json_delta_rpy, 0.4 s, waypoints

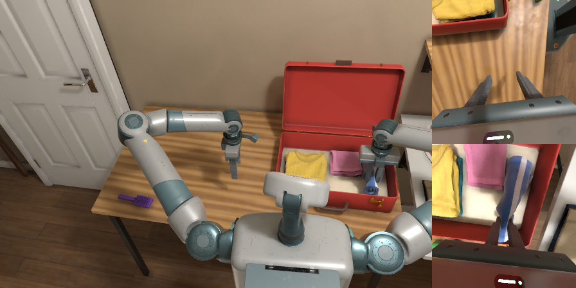R 500 -317 869, 0 0 -100, -8 -100 0, 19. L 494 208 912, 0 1 -100, -100 3 0, 70. Base. Camera -443 27 2050, 67 18 -72, 14 -98 -11

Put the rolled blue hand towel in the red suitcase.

{"right": {"position": {"x": 0.4, "y": 1.8, "z": 11.3}, "rotation": {"roll": -0.1, "pitch": 0.0, "yaw": 0.0}, "grip": 0.13}, "left": {"position": {"x": -0.2, "y": -0.1, "z": 0.3}}}
